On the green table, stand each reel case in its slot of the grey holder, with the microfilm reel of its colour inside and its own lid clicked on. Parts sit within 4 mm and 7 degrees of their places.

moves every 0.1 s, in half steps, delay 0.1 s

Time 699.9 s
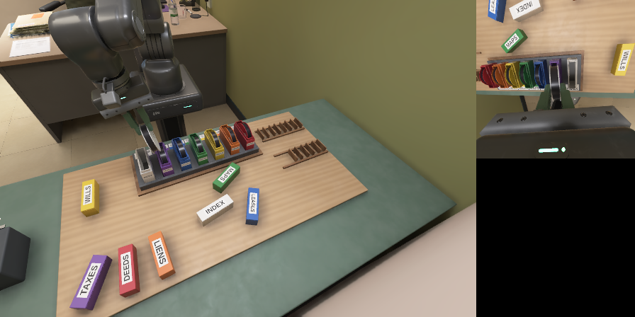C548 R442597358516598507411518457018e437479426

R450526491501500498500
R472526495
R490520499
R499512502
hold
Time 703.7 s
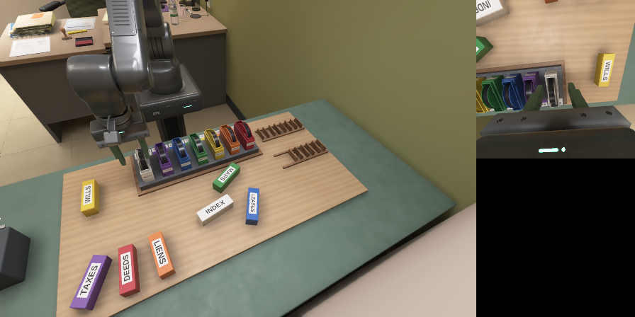C548 R437613345500600500409500458050e440486410

R512514403498504499500
R512518405
R511518406
R512518405499502502500
R512520405
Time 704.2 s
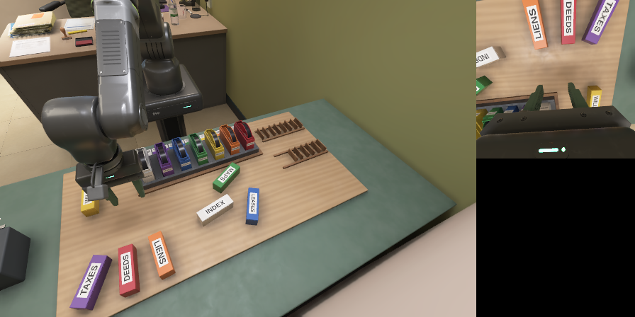C548 R440618318500600500408500460050e443499392

R513522407498502499500
R510524408498502499500
R510526417498502499500
R510526427498502499500
R507526448
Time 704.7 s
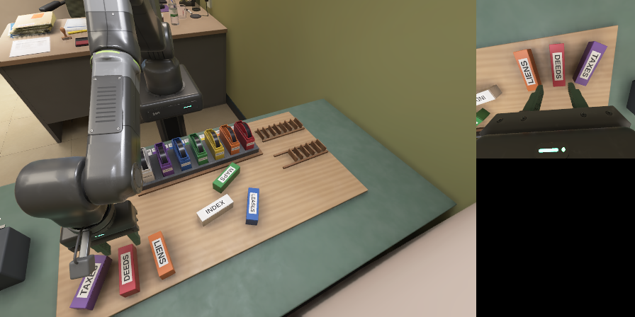C548 R443625293500600500407500462050e445519375

R505526468
R503520486500502500500
R501514496
hold
R501500503
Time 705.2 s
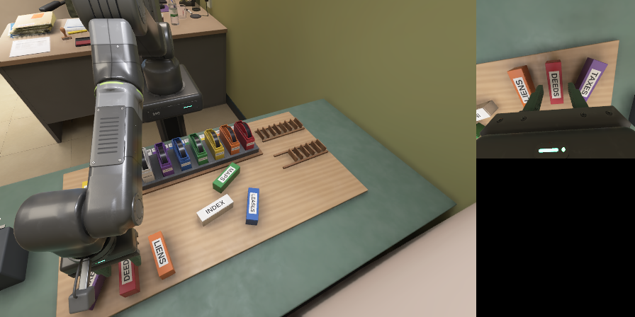C548 R444631286500600501407500463050e446529369

hold
hold
R501500503
R501512503
R501528504497500501500
R501534503
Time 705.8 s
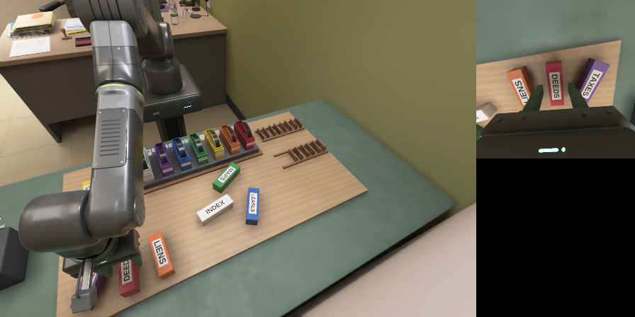C548 R444633286500600500407500463050e446530368

R499528502500500500475
R499516502
R499506502
hold
hold
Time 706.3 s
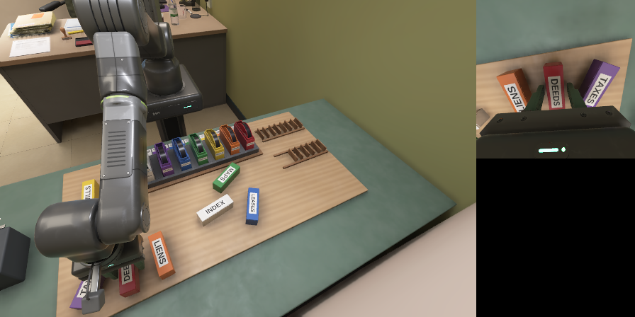C548 R444639287500600500407500463035e446533367

hold
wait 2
R502484505500500500490
R504458508
R512436521499498502500
R527430545
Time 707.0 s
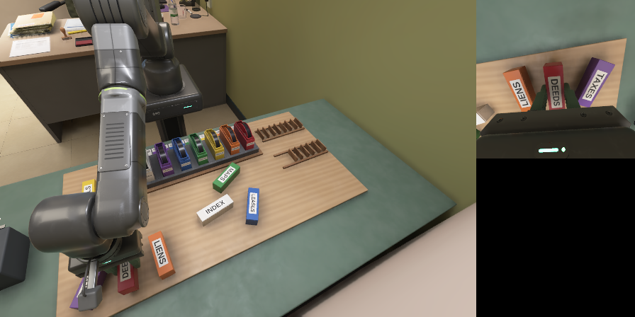C548 R445633287500600500407499463031e446530368

R542436567499498504500
R551448581501498504500
R554462588
R556472589501500503500
R557476592501498504500
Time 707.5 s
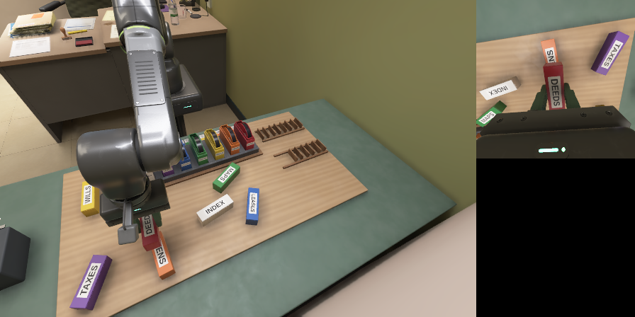C548 R457620307497600499408497462031e452511383

R557478592
R557478592501498503500
R557478592501498503500
R557478593501498503500
R555478593501498503500
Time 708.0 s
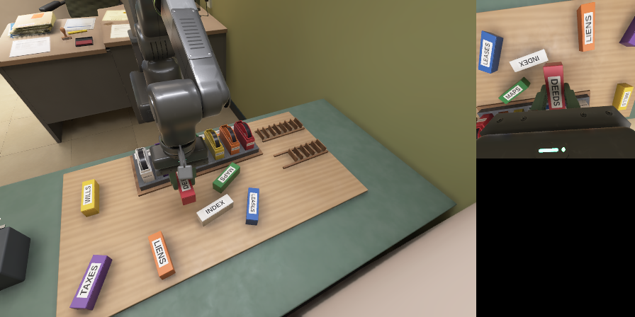C548 R473614332493600499409494460031e460497400

R556478591501500503500
R556478591501500503500
R556480591501498503500
R556480591501498503500
R557478592501498503500
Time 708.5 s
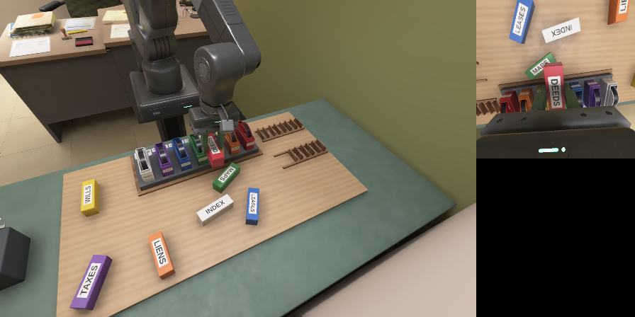C548 R489608357490600499409491459031e464488418

R557478592501498503500
R556482591501498503500
R556488591501498503500
R552498590501498503500
R548514582501500503500
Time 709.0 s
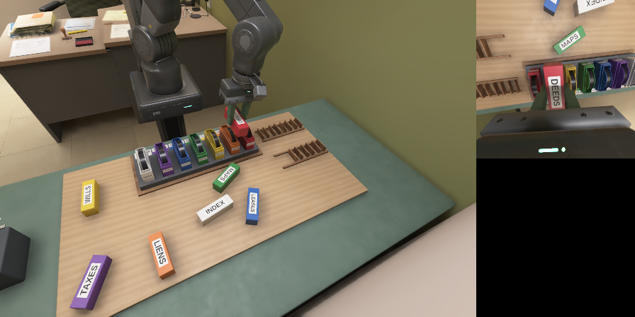C548 R505604382487599499411488457031e468483433

R537528564499500502500
R523538538
R509538516
R501526504502500501500
R497514501
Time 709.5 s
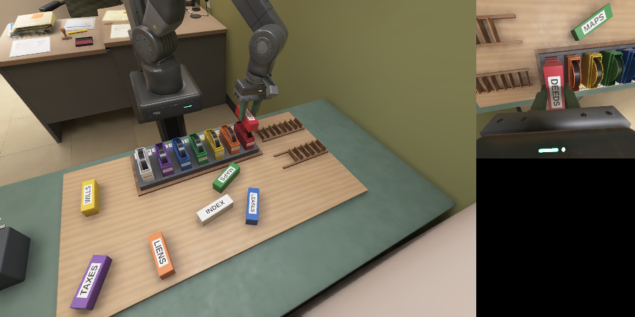C548 R512612394485599499411486457031e475486438

hold
hold
hold
R497504501
R497514501501500498500
R498520499
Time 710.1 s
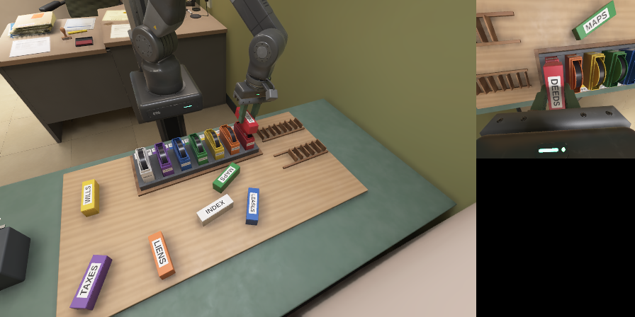C548 R512614394485599499411486457031e477487437

R498522499
R499518502
R499512502
R497506501
R493502502
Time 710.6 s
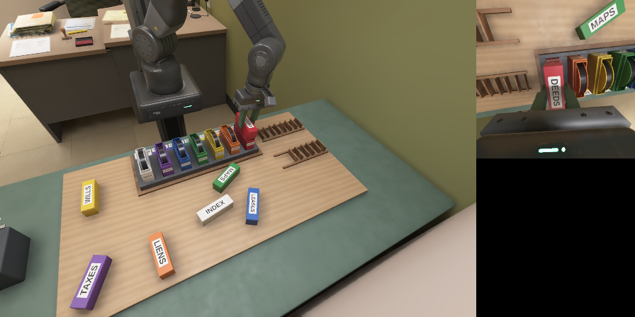C548 R513620395486599500411487457031e480489435

R492502504496500499500
R495504502495498496500
R496508501497498490500
R496508499501500479500
R496504499504500476500
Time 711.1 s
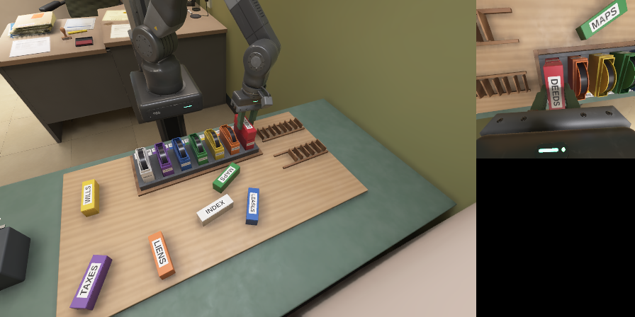C548 R512621395491600497411491456031e479488436

R498500499503500484500
hold
hold
R498508499
R498516499
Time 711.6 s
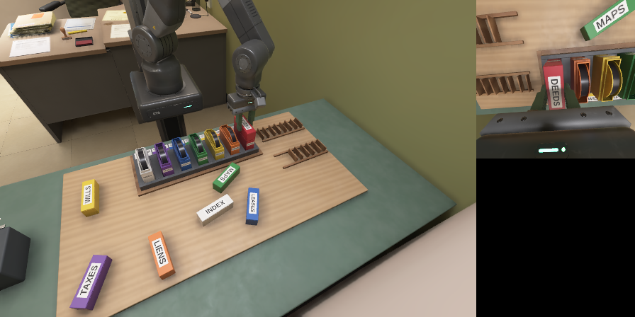C548 R512622395501600499410500456031e476487435

R498522499
R500528500
hold
hold
R498526499
R498516499
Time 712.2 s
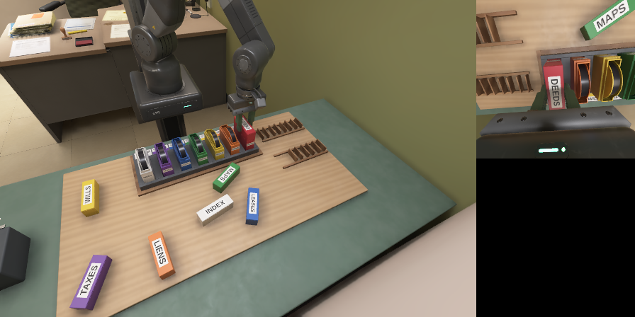C548 R511622395500600500410500456031e477488434

R498504499498500499512
R500502500
hold
R498504499
hold
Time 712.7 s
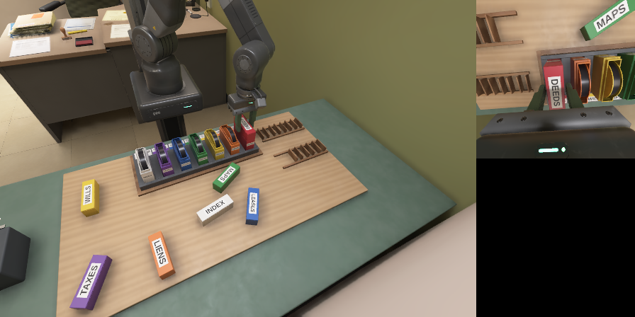C548 R512623395500600499410500456043e477487434

R497502501
hold
hold
hold
R500486500
R500460500
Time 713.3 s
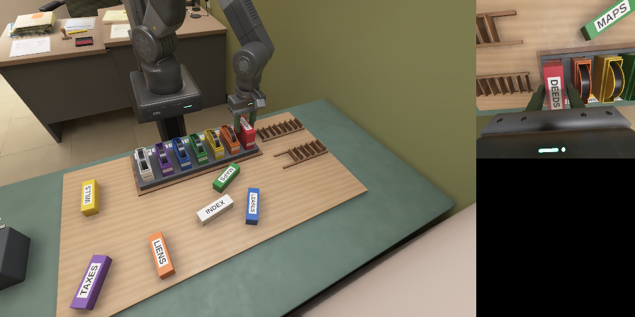C548 R512623395500600499410500456043e477488434

R493446489
R481454470
R468472445502500501507
R459488422502498501500
R453500410
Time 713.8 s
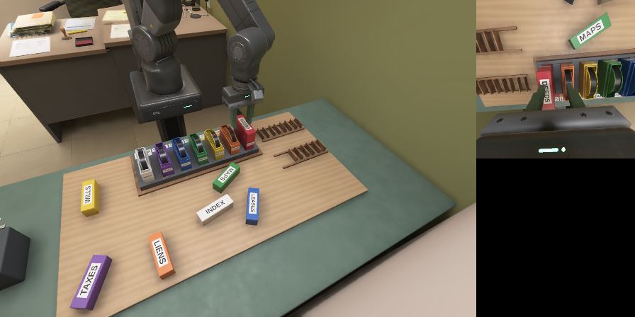C548 R507612386500600500410500456043e469484435

R451506407
R450510407
R450510407498498499500
R451512407
R451512407
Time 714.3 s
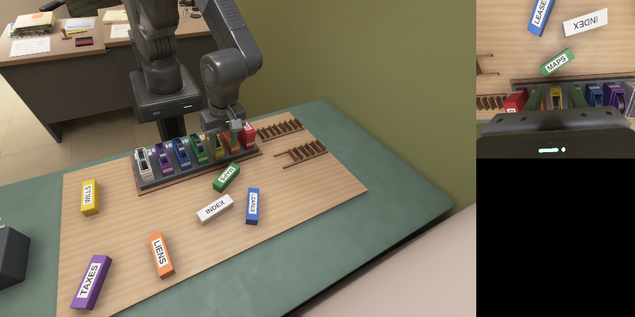C548 R494615359501600500411501455050e467488419

R451510407499498502500
R451510409
R451510409
R451510407
R451510407498498499500
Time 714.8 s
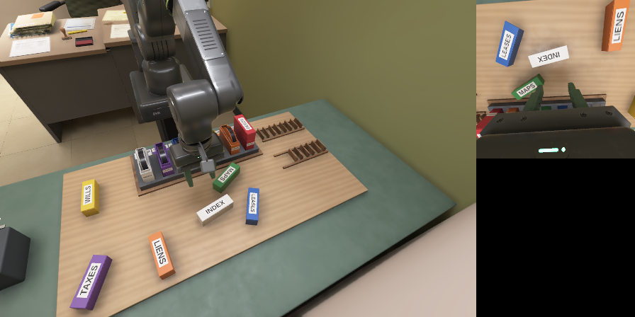C548 R481618333500600500411500454050e463497402

R451512407
R451512409500498500500
R453514410
R456520413
R460526421
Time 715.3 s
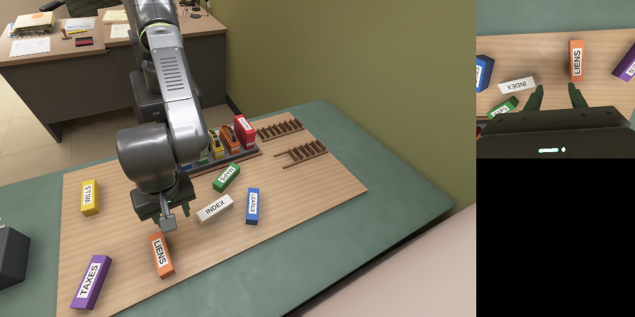C548 R467622307500600501412501452050e458510385

R466528438497498501500
R478532461
R489528482
R496520492
R498510499500500500500
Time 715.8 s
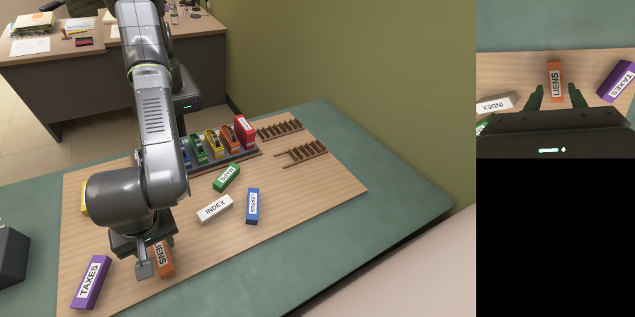C548 R461630295500600500413500452050e455523374

hold
hold
hold
R501508503
R501524504
R501532504
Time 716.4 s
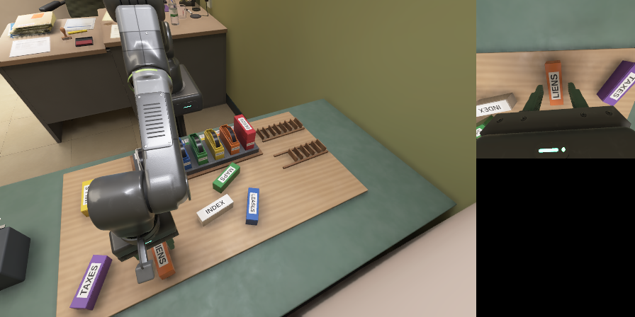C548 R461633295500600500413500452050e455525373

R501530503
R501522503498500499475
R499512502
hold
hold
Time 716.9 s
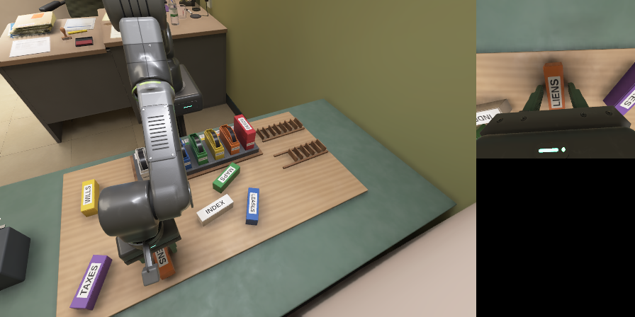C548 R461639295500600500413500452050e455528372

hold
hold
hold
hold
hold
R502484505
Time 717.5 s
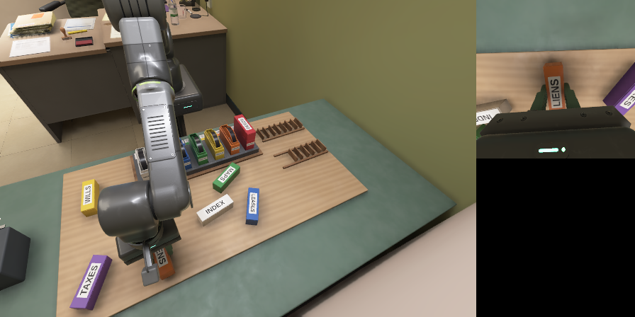C548 R461639295500600500413500452031e455528372

R503460510499500502500
R510442527499502502490
R522436554501502504500
R531442576
R537452589501500504500
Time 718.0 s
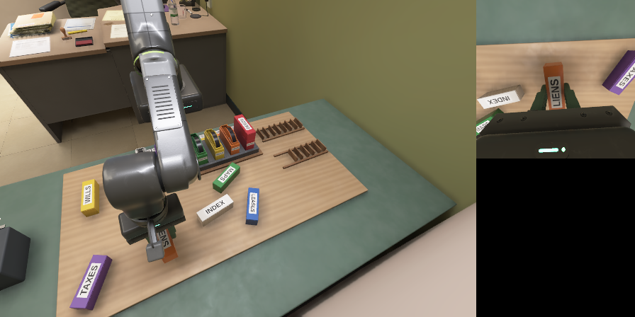C548 R464627303498600500412498452031e456518378

R538460593501502504500
R540466594501502504500
R539470596501502504500
R539472596
R539470596501502503500
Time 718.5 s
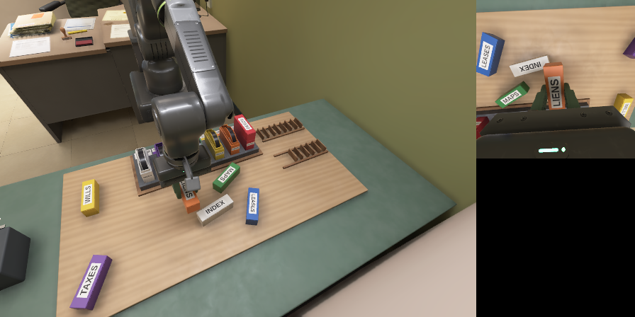C548 R475617329494600499412494454031e461501397

R537470595501502504500
R539472596
R539472596501500503500
R539472596501502504500
R538472598501502504500
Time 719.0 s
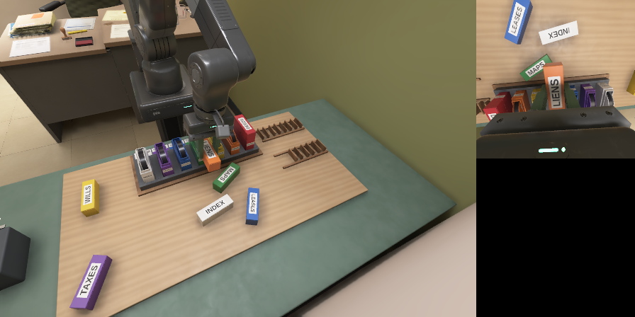C548 R486610355490600499411491455031e464489416

R538474598
R538480598501502503500
R537494591501502504500
R533510583
R523524563501502503500
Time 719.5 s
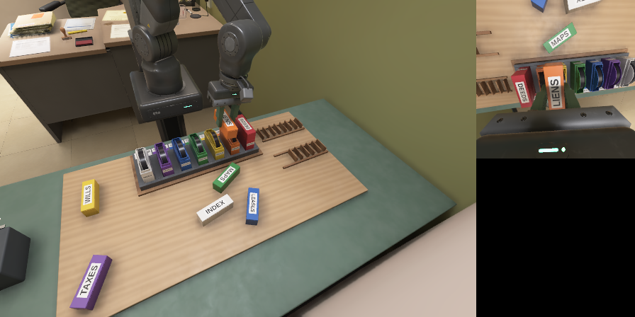C548 R497606381486599499411487456031e465482433

R513536536
R506536515
R501524504
R497512501
hold
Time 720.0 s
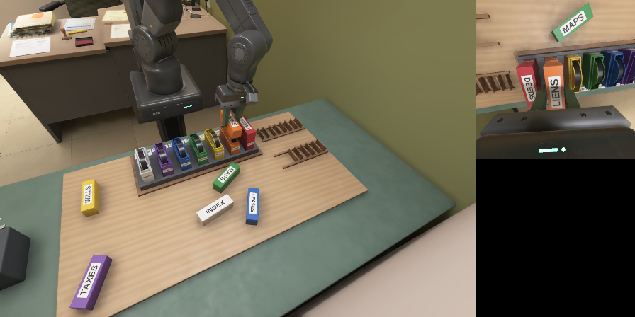C548 R500613388485599500411487457031e470484434

hold
hold
R499504502
R499514502
R499520504499498502500
R499522502
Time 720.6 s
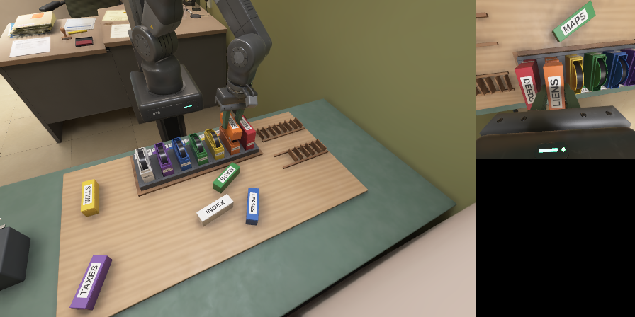C548 R500616388485599499411487457031e471485433

R499518502
R497512501
R495506502
R493502502
R492502504499500497500
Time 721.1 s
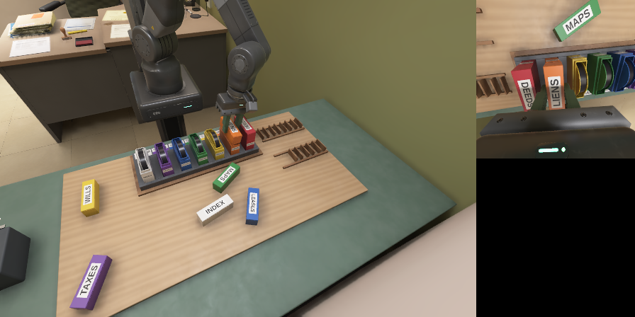C548 R499620388485599499411486456031e475487432

R495506502495500496500
R497508501497500490500
R500508500503500478500
R499504497506500477500
R498500499503500486500
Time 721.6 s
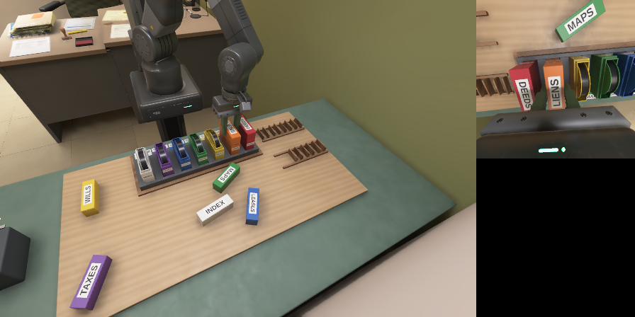C548 R499622388496600499410496456031e472486431

hold
hold
hold
R498508499
R497518501
R497524501
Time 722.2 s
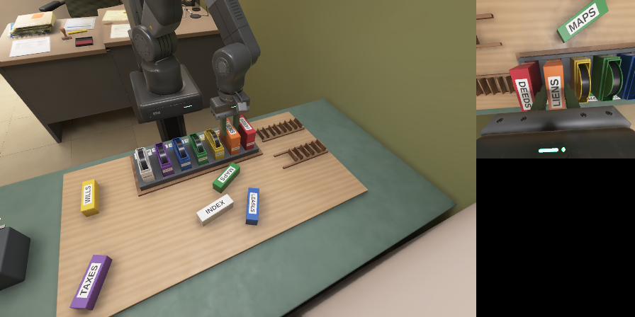C548 R499622388500600500410500456031e471486430

R498530499
hold
hold
R499528502
R499516502
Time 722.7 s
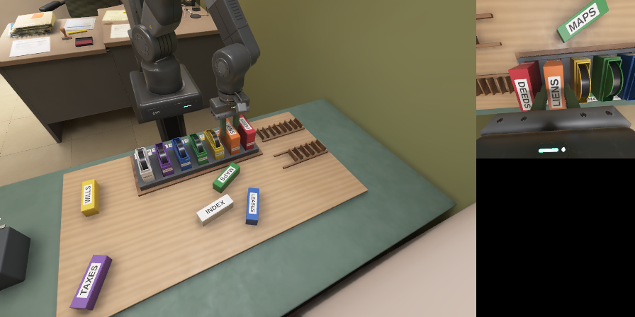C548 R499622388500600500410500456031e471486430

R497506501500500500512
R497502501
hold
R498506499
R500504500
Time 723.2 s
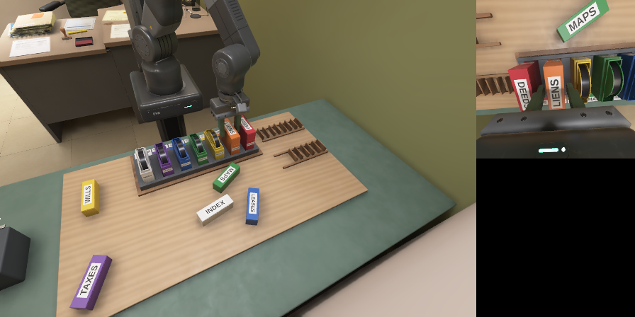C548 R499623388500600500410500456043e471486430

hold
hold
hold
R497484501
R497458501
R486444493
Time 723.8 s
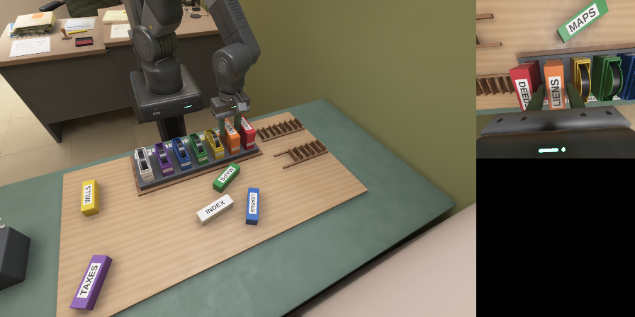C548 R499621388500600500410500456043e471486431

R466452482500502500500
R441468467500502500507
R418482455
R406492449500502500500
R404498446
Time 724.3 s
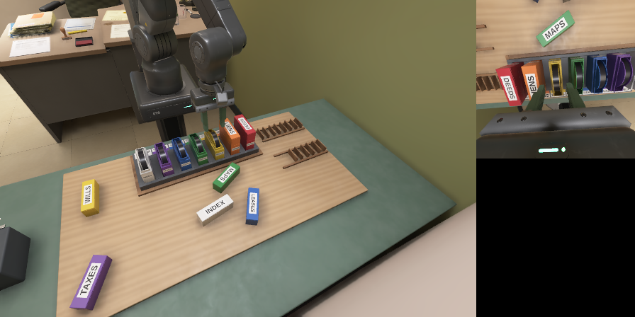C548 R484611380500600500410500457044e459481433

R404502446
R404504446499502502500
R404504446
R404504446
R402502445
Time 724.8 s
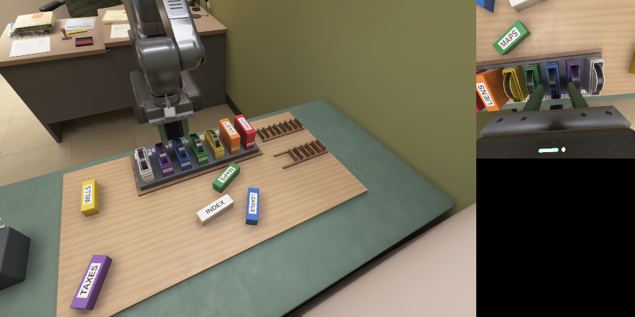C548 R458612365500600500409500458050e449481424

R402502445499502502500
R404504446
R404504446
R404504446
R404504446499502502500
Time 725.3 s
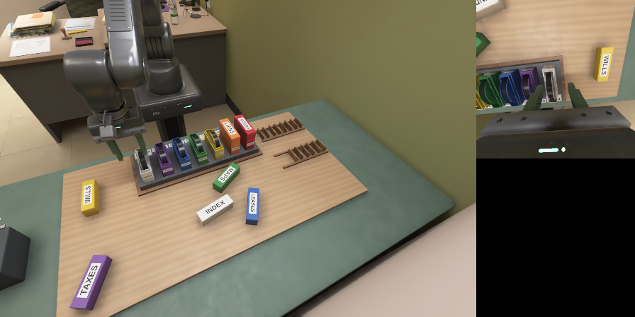C548 R432613350500600500409500459050e439485413

R406512447
R407520449500502500500
R416534454
R433552462
R454560474
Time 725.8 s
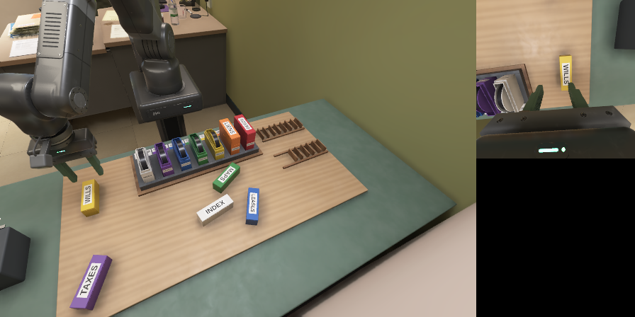C548 R407619336500600500408501461050e427493399

R475554487
R491540497
R499524502
R501512503
R501504503
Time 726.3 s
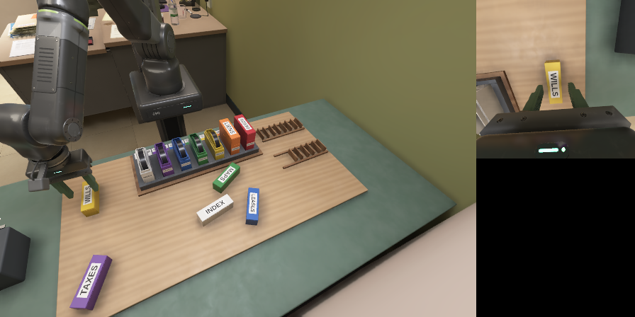C548 R402631333500600500408500461050e423501389

hold
hold
R501500503
R503514503499502502500
R505530504
R505532504500502500500
